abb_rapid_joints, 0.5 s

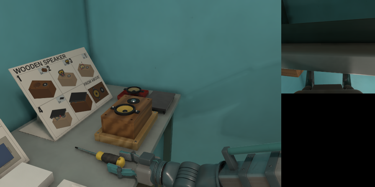R joints 17 58 32 32 157 -26 19, 696 -157 17, 98 -12 -14, 12 99 0, 52. Torso joints 620. Base. Camera 438 286 466, 34 -85 -40, -93 -37 -1
MoveAbsJ [17.0,57.6,31.8,31.8,157.1,-26.0,19.3], vmax, fine, tool0;
g_MoveTo 52.2;
Set_torso [620.2];
Set_base [0.0,0.0,0.0];

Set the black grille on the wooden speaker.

MoveAbsJ [24.1,65.5,11.5,11.5,125.0,-24.1,35.3], vmax, fine, tool0;
g_MoveTo 27.3;
Set_base [0.1,0.2,0.0];
